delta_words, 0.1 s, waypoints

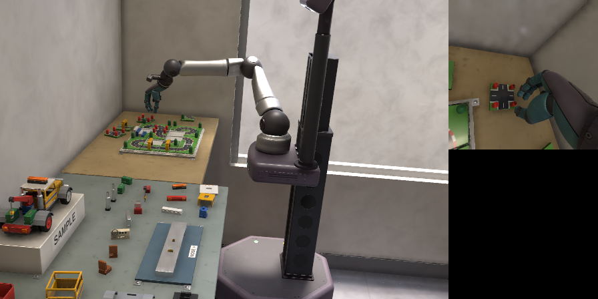R -294 567 2049, 0 100 0, -73 0 68, 19, tips 15 30 125, 23 63 125, 7 64 125, -10 40 66, -21 39 59. Base. Camera 623, 2 34 94, 100 -6 0

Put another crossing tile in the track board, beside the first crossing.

R left 1 down 2 away 1 tipaway 0 close 1t500500500i500500500m500500500r500500500l501500499 B500500500
